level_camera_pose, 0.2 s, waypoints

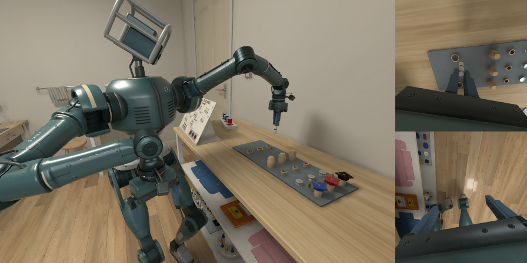R -127 376 388, 0 100 0, -74 0 -68, 110. L 418 314 936, -1 100 0, 7 0 -100, 13. Base. Camera 484, -2 34 94, 100 5 0
R468594347500600500426500432110 L605578484499600500507500400013 B500500500

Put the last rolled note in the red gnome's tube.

L599577499499600500507500400010
